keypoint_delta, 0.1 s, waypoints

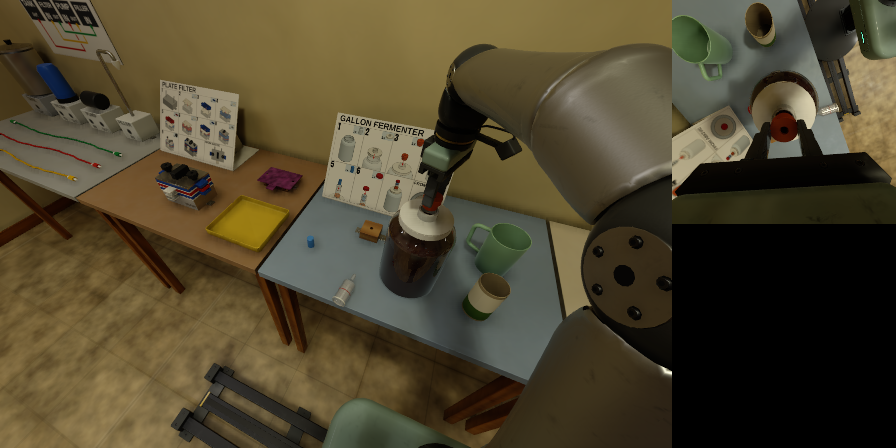R 202 347 416, 0 100 0, -70 0 -72, 36. Base. Camera 649, 0 72 69, 100 0 0

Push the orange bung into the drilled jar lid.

R500517500491500489511500509 B500500500
